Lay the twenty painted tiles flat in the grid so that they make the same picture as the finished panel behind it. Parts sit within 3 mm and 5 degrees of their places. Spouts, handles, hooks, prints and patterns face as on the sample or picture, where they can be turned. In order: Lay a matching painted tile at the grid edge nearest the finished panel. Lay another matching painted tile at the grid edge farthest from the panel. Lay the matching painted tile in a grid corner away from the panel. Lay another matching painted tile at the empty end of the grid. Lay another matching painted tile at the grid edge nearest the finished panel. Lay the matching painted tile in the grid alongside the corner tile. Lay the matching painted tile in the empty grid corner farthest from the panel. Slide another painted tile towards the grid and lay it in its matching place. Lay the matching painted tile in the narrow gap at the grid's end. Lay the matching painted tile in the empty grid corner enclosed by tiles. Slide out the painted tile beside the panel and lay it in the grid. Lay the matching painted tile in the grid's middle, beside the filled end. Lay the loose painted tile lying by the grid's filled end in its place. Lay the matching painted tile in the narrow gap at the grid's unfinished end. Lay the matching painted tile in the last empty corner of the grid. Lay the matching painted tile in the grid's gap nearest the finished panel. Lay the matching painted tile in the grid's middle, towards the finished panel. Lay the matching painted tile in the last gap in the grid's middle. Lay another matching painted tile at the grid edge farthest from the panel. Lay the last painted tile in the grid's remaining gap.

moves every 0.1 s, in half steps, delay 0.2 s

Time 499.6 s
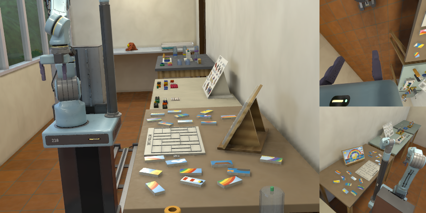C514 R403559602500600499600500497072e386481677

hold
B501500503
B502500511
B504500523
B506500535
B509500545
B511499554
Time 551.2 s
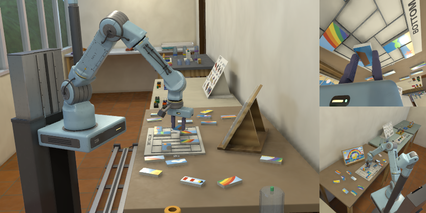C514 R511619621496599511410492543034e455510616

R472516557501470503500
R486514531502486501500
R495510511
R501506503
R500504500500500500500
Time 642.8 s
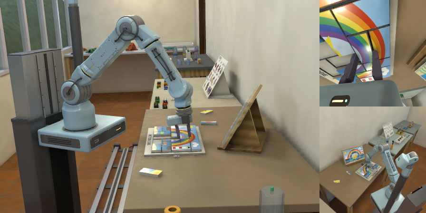C514 R525627615513599499599487498034e469514633

hold
hold
R500494500
R502482501
R503472503
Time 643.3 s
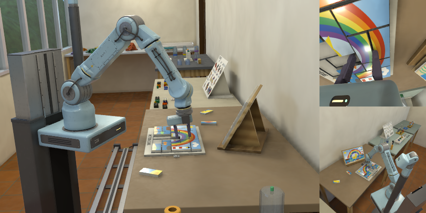C514 R525627615513599499599487498041e469514633

R504466511502502501500
R511470529502506501500
R523484556501512503500e507494538
R534496586501516503500
R539502608503520503500
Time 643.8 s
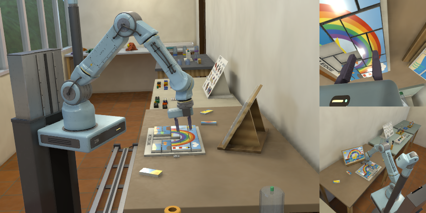C514 R527620620512599499599488495041e467510637

R543500618503524503500
R547500624503526503500
R548502627503526503500
R546502622502524505500
R547500624502524505500
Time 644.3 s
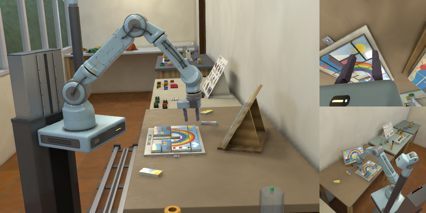C514 R538620651509600500596491473041e474512657

R546502626501524503500
R545502624501526503500
R546500626503526503500e521546571
R545502624503524503500
R545504624501524503500
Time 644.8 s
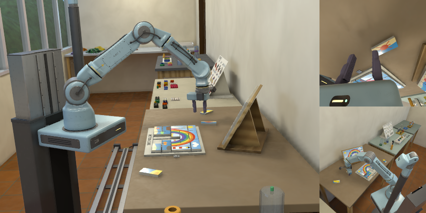C514 R550620685505600499587496451041e480522681

R542508616500522504500
R536514604501520503500
R529520577502516501500
R519522550502510501500
R510520522500504500500
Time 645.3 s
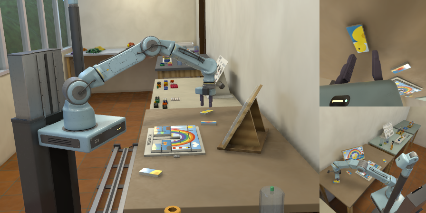C514 R561622717501600500575499433041e485540699

R503514508
hold
R501502498
hold
hold
